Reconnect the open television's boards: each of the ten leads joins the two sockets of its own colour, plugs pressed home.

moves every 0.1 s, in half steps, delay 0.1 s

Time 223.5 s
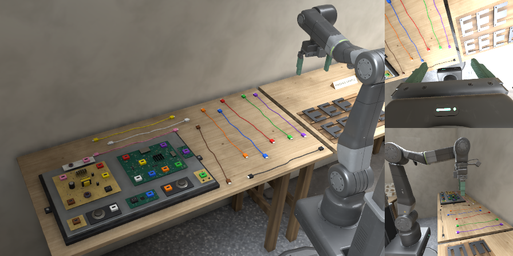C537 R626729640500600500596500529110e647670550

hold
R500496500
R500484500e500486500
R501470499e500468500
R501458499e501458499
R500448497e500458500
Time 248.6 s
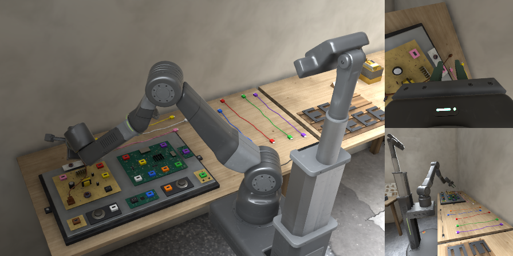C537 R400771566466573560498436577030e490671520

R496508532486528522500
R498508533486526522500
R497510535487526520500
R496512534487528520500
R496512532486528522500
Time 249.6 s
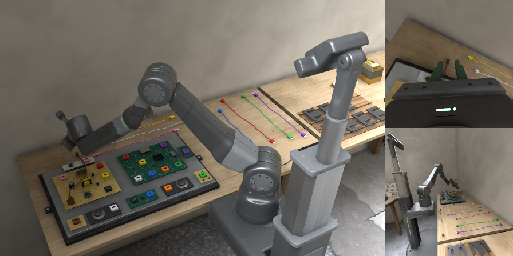C537 R397778585468575558560469574030e485678530

R499524527487528520500
R499528522485528519500
R499532520485528519500
R500536516486526518500
R502540510488520514500
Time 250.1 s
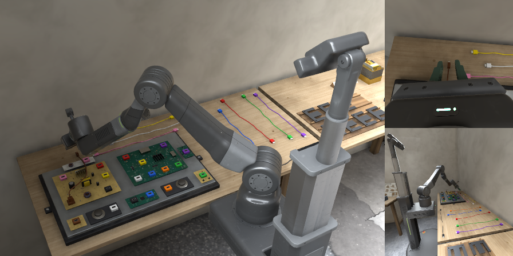C537 R396787591469577556582492557030e481683535

R502536505493514510500
R501530503496508507500
R502518501498504504500
hold
hold
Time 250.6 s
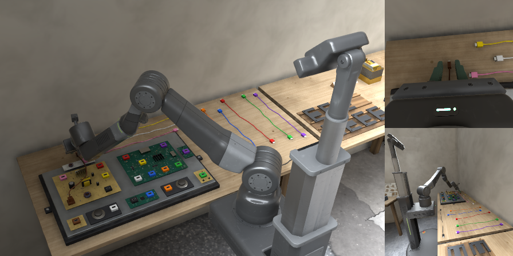C537 R396795593469578555587500549030e478689537

hold
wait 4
R503504499489500494500
R503510499481502490500
R503514499477502488500
R503514499477502488500
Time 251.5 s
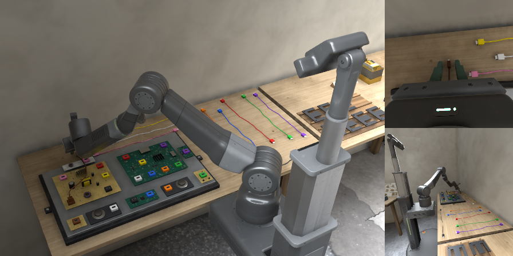C537 R396797593473584547587500548030e477690538

R501512498484500492500
R501512498
hold
R503500499
hold
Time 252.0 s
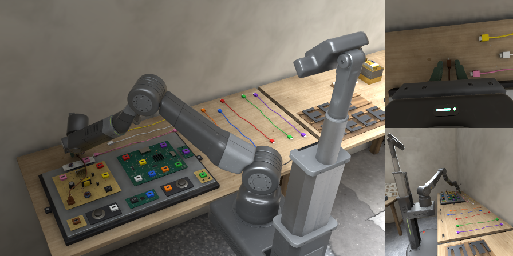C537 R396800593478589539588500548030e476693539

R503498499500500500470
hold
hold
R503498499
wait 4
R503482495499502502500
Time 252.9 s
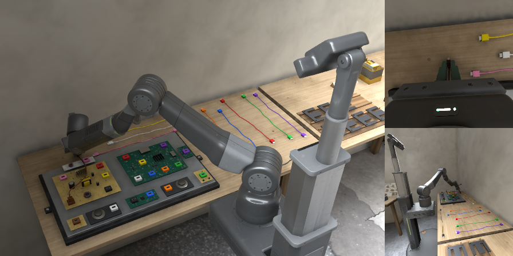C537 R396800593478589539588500548009e476693539

R504464488496504503500
R506448480491508509500
R507442474485514515500
R508442468482518517500
R509446462478520520500
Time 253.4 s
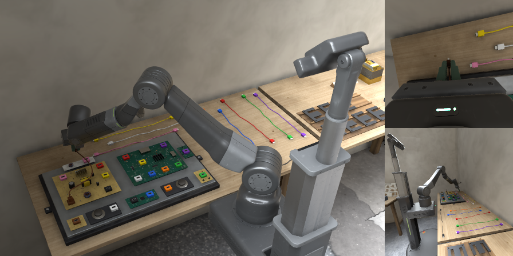C537 R397789588474590534591511540009e480685537

R512450456476520519500
R512452452476518519500
R512456448474518518500
R511458445473520517500
R512460443474520515500
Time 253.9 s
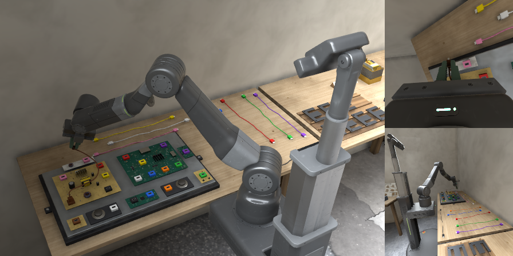C537 R399776575462591519592535518009e490672533

R514464440474518515500
R515468438472518514500
R514470435472520514500
R513474432471520512500
R516478432469518511500
